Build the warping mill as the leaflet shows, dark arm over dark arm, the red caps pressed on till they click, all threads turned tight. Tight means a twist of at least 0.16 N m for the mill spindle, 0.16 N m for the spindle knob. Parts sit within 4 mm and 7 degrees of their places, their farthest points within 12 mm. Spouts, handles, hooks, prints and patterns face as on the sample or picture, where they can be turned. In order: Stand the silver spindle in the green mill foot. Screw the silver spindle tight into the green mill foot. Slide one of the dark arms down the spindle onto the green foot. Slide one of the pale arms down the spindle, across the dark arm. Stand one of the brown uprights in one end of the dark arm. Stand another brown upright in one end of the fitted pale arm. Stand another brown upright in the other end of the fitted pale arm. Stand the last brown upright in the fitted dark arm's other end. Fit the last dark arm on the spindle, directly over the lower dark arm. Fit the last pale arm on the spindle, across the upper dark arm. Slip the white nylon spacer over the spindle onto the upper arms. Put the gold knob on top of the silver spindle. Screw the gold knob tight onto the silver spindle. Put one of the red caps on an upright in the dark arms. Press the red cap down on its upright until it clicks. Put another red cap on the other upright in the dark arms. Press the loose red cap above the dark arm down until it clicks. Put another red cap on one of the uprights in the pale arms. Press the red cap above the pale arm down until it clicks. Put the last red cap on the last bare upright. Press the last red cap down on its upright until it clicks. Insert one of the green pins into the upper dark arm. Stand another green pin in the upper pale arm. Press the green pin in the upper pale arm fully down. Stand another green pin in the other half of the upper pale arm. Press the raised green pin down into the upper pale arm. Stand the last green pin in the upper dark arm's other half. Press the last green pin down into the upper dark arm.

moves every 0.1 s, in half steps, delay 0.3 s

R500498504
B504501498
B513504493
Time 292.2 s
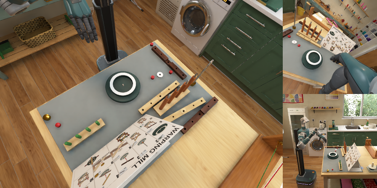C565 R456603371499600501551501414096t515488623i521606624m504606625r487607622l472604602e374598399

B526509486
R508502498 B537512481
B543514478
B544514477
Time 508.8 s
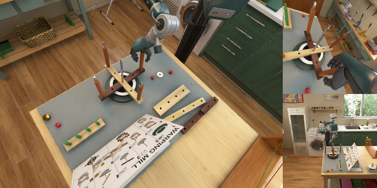C565 R515639364514599498402515516036t516522624i521572626m504573625r487580621l473582610e502579438

R504428502l500496500
R502422502
R502422502e506474500
R504420502500498500500e510466498
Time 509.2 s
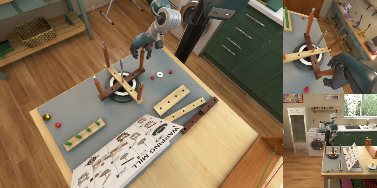C565 R514631364514599498402515516040t515519625i522574626m504574625r487577622l473580610e502577438

R508422498500496500500e510470496
R518436489500486502500
R531456477500474502500
R551490462500458502500
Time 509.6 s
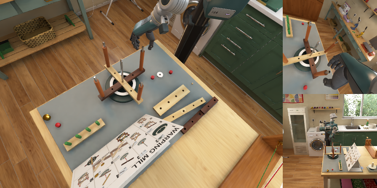C565 R514614364514599498402515516040t515519625i522574626m504574625r487575622l472577610e503571438

R566520449500446504500
R574538443498438504500
R576544443498434504500e511500470
R578548443498432504500e513500467
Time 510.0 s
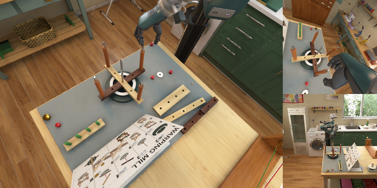C565 R521605359514599501401514497040t515519625i522574626m504574625r487575622l472577610e506567434

R580548441496432502500e513504465
R578550441496432502500e513510463
R576548443496434502500e513512463
R578548443494434500500e515516461
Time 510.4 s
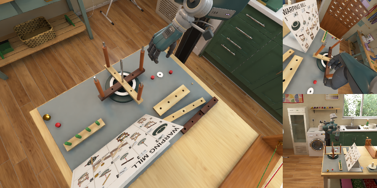C565 R536615346509599506414511451040t515519625i522574626m504574625r487575622l472577610e509566426

R578548441494432500500e516518459
R578548441494432500500
R576548441494434500500
R576550443494434498500
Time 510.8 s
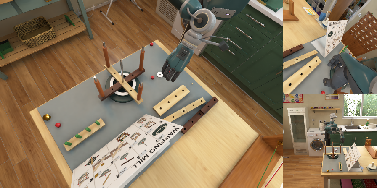C565 R553625333504600507448508415040t515519625i522574626m504574625r487575622l472577610e513567417

R576550443496434498500
R576548441494434498500e538534445
R576548441494432498500e544540442
R572554443494434498500
